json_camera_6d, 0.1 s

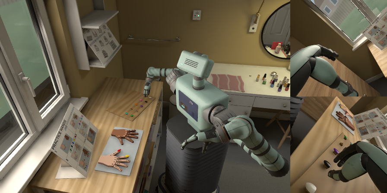R 21 -14 1883, 1 84 54, -49 47 -73, 20, tips 13 23 105, 17 56 105, 3 55 105. L 196 212 870, -39 76 51, 92 30 26, 81, tips 13 10 103, 18 -89 104, 3 -90 105. Base. Camera 1930, -3 -82 -58
{"right": {"position": [0.021, -0.014, 1.883], "rotation": [0.872, 0.256, -0.417, -0.489, 0.471, -0.734], "gripper": 0.020, "thumb": [0.013, 0.023, 0.105], "index": [0.017, 0.056, 0.105], "middle": [0.003, 0.055, 0.105]}, "left": {"position": [0.196, 0.212, 0.870], "rotation": [-0.048, -0.574, 0.818, 0.918, 0.298, 0.263], "gripper": 0.081, "thumb": [0.013, 0.010, 0.103], "index": [0.018, -0.089, 0.104], "middle": [0.003, -0.090, 0.105]}, "base": [0.000, 0.000, 0.000]}

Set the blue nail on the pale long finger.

{"right": {"position": [0.009, -0.031, 1.919], "rotation": [0.855, 0.273, -0.441, -0.518, 0.476, -0.711], "gripper": 0.020, "thumb": [0.013, 0.023, 0.105], "index": [0.017, 0.056, 0.105], "middle": [0.003, 0.055, 0.105]}, "left": {"position": [0.195, 0.211, 0.870], "rotation": [-0.049, -0.574, 0.818, 0.918, 0.296, 0.262], "gripper": 0.081, "thumb": [0.013, 0.010, 0.103], "index": [0.018, -0.089, 0.104], "middle": [0.003, -0.090, 0.105]}, "base": [0.000, 0.000, 0.000]}
